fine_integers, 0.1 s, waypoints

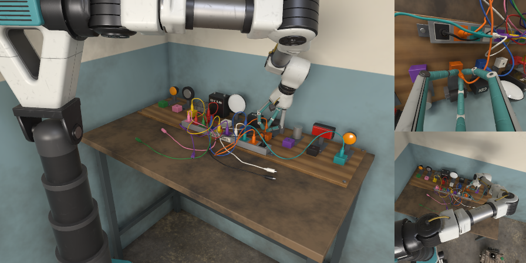R 462 -599 62, 33 23 -91, 78 48 41, 7, tips 0 -10 197, 8 5 198, -7 7 198. Base. Camera -655 -488 608, 88 13 -46, 14 -99 -1
46250,-59891,6200,14108,25402,5525,651,0,-985,19680,799,492,19807,-712,664,19819,0,0,0

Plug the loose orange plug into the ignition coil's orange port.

46208,-59995,5629,14134,25450,5522,2651,0,1128,18829,-1968,-1142,18337,2202,-1255,18234,16,90,1
